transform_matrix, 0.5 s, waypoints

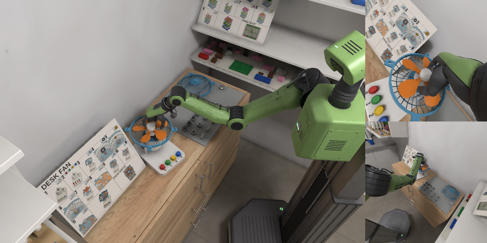R 691 -186 988, 0 1 -100, 100 -9 0, 37, tips 16 19 124, 15 98 124, 6 44 67, -10 41 61. Base. Camera 509 720 2041, 4 -67 -74, -100 -7 1
matrix: 0.095 0.995 -0.002 0.691 0.995 -0.095 0.007 -0.186 0.007 -0.002 -1.000 0.988; gripper: 0.037; thumb: 0.016 0.019 0.124; index: 0.015 0.098 0.124; middle: 0.006 0.044 0.067; ring: -0.010 0.041 0.061
base: 0.000 0.000 0.000

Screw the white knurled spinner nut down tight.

matrix: 0.097 0.995 -0.003 0.691 0.995 -0.097 0.005 -0.186 0.004 -0.003 -1.000 0.988; gripper: 0.026; thumb: 0.015 0.013 0.124; index: 0.015 0.082 0.125; middle: 0.006 0.044 0.073; ring: -0.010 0.040 0.066
